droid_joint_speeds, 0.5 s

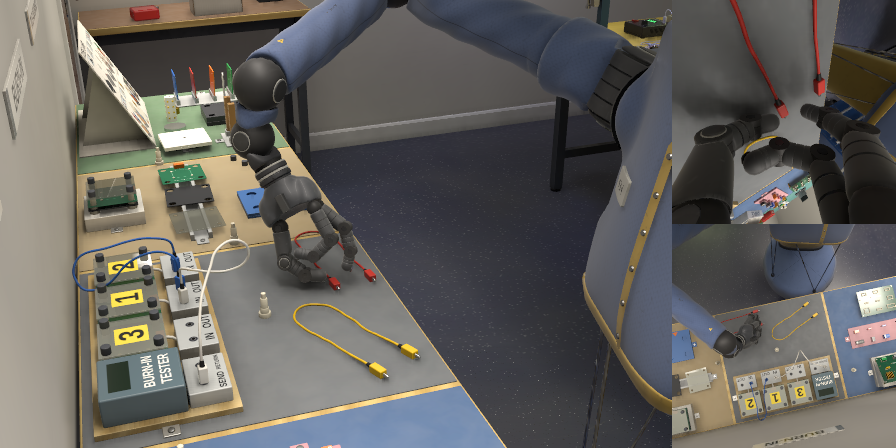R joints 114 50 -122 113 -66 44 -21, 588 -228 34, -45 37 -81, -87 0 49, 0, tips 0 -17 170, 15 31 178, -15 -25 119. Torso joints 567. Base. Camera 579 1049 720, -1 -91 -42, -100 2 -4

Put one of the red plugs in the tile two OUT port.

[-0.04, -0.01, -0.02, -0.01, 0.04, -0.04, -0.01, 1.00, 0.000, 0.001, -0.008, 0.000, 0.000, 0.000, 0.000, 0.000, 0.000, -0.002, 0.000, 0.000, 0.000]
